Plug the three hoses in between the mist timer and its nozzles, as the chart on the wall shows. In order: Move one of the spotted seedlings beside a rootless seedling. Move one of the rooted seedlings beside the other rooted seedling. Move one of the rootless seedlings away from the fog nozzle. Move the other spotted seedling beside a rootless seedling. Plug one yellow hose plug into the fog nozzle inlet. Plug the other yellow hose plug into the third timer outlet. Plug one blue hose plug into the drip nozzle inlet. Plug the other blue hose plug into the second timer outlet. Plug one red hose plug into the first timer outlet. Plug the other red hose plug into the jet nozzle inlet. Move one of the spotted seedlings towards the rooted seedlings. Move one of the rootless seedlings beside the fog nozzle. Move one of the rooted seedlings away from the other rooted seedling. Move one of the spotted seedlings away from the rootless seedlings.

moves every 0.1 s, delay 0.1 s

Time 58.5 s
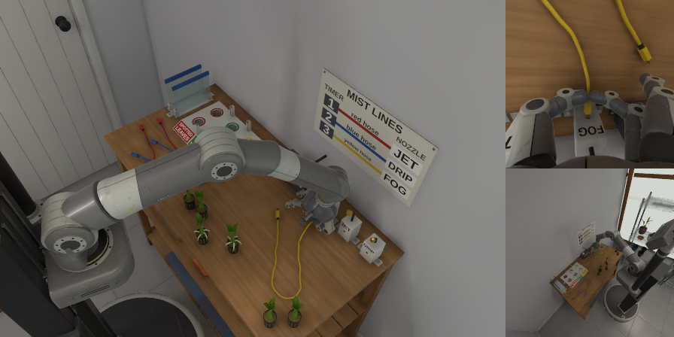C550 R551808450492598521435479573000t500487658i530595676m500508661r470601674e481683412

hold
hold
R502494502502498497500
R503491503504497495500
R504490505505497495500
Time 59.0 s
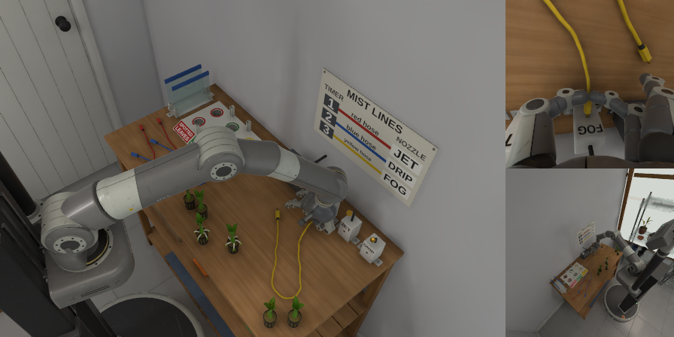C550 R551807450495597523433479571000t500486658i530595676m500508661r470601674e480680410

R506491507504498496500t500515491m500477484r500499500
R508492509
R509493510501499498500
R510493511r500497501
R510494511
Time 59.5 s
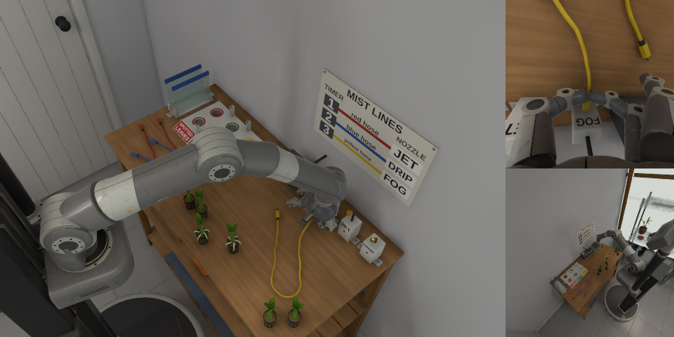C550 R553806452497597525431479570000t500486659i530595676m500508661r470600674e480680409

Rt500516489r500496501
hold
hold
R505496505
R501498501
R499498499
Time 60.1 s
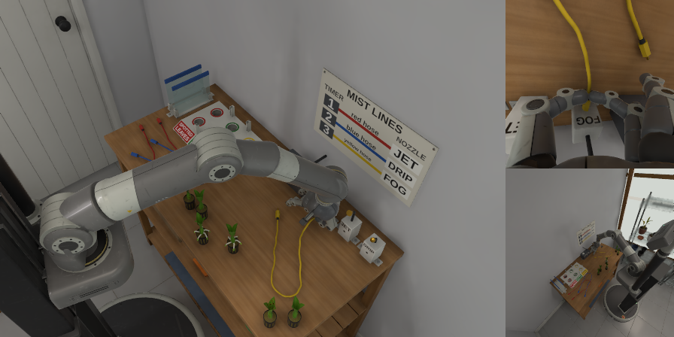C550 R553806452497597526431479570000t500486659i530595676m500508661r470595676e480679408

R497499498
hold
hold
hold
R499499500
